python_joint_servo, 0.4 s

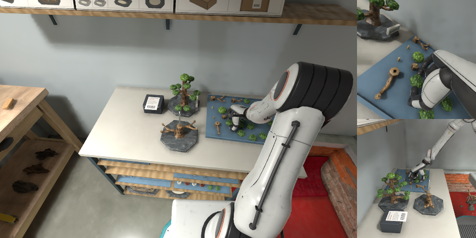R joints 23 33 112 81 22 -107, 648 -138 16, 0 13 -99, 100 0 1, 21, tips 24 37 154, 24 96 156, 9 62 92, -14 58 83, -30 58 75. Torso joints 573. Base. Camera 20 157 786, 65 2 -76, 3 -100 0
arm.servo_j([0.400, 0.576, 1.961, 1.410, 0.389, -1.862])
arm.gripper.move(0.021)
arm.move_thumb(0.024, 0.037, 0.154)
arm.move_index(0.024, 0.096, 0.156)
arm.move_middle(0.009, 0.062, 0.092)
arm.move_ring(-0.014, 0.058, 0.083)
arm.move_little(-0.030, 0.058, 0.075)
torso.move(0.573)
base.move(0.000, 0.000, 0.000)

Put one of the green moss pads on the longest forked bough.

arm.servo_j([0.314, 0.457, 1.970, 1.027, 0.550, -1.702])
arm.gripper.move(0.006)
arm.move_thumb(0.025, 0.043, 0.152)
arm.move_index(0.025, 0.090, 0.154)
arm.move_middle(0.009, 0.064, 0.089)
arm.move_ring(-0.015, 0.060, 0.080)
arm.move_little(-0.031, 0.059, 0.072)
